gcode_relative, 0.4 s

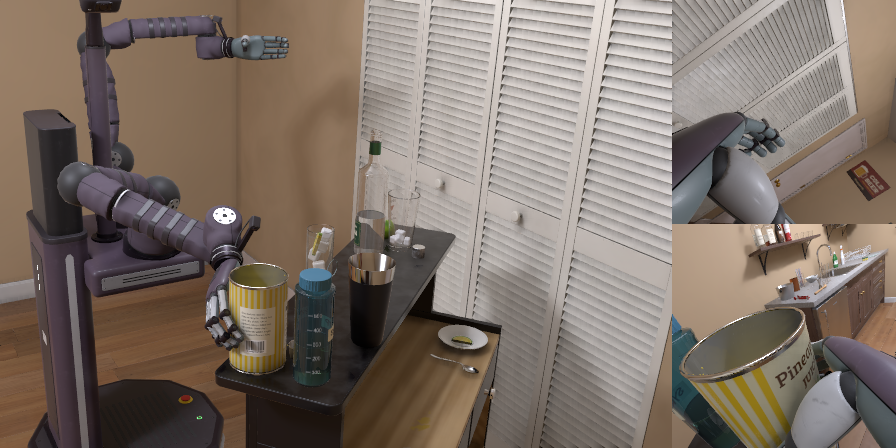R -5 -930 74, 33 -74 -59, -90 -43 4, 114, tips 15 -27 136, 21 111 140, 4 112 140, -12 112 135, -28 110 118. L 492 37 456, -8 -99 10, -100 8 -4, 114, tips 15 24 137, 21 -109 141, 4 -109 141, -13 -110 136, -28 -111 118. Camera -572 -2038 742, 51 78 -35, 85 -53 5

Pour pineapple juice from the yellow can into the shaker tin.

T1 G91 G1 X-8.0 Y19.8 Z25.1
T1 M100 (thumb) 0.0 -8.1 -5.0
T1 M100 (index) 0.0 8.2 -4.9
T1 M100 (middle) -0.1 8.3 -5.1
T1 M100 (ring) 0.0 7.6 -4.9
T1 M100 (little) -1.0 10.5 -6.9
T2 G91 G1 X0.0 Y0.1 Z0.0
